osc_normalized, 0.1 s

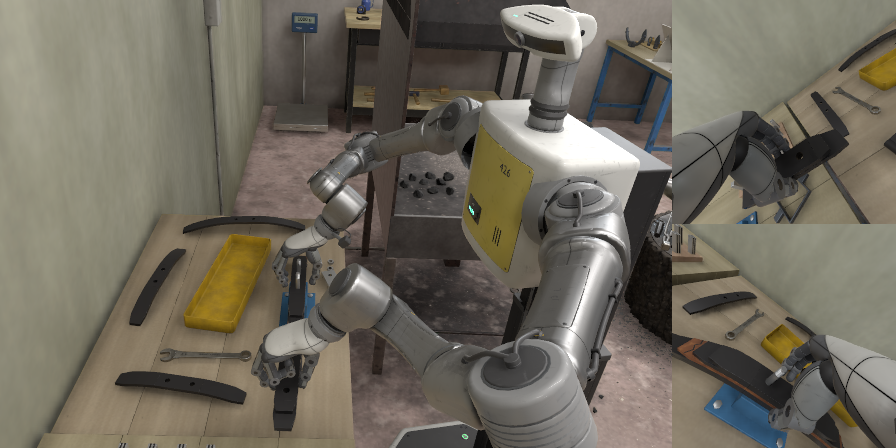R 464 -226 117, 0 0 -100, 98 -18 0, 50, tips 13 18 134, 25 84 136, 7 84 135, -12 84 132. L 542 180 214, 0 0 -100, -98 19 0, 31, tips 14 -25 134, 27 -72 135, 8 -72 135, -11 -46 60. Base. Camera 624 850 939, -19 -83 -52, -98 19 5

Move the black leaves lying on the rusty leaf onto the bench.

[0.003, 0.003, -0.017, 0.000, 0.000, 0.000, 0.04, 0.000, 0.000, 0.000, 0.000, 0.000, 0.000, 0.000, 0.000, 0.000, 0.000, 0.000, 0.000, 0.004, 0.028, 0.001, 0.000, 0.000, 0.000, 0.69, 0.000, 0.000, 0.000, 0.000, 0.000, 0.000, 0.000, 0.000, 0.000, 0.000, 0.000, 0.000, 0.000, 0.000, 0.000]
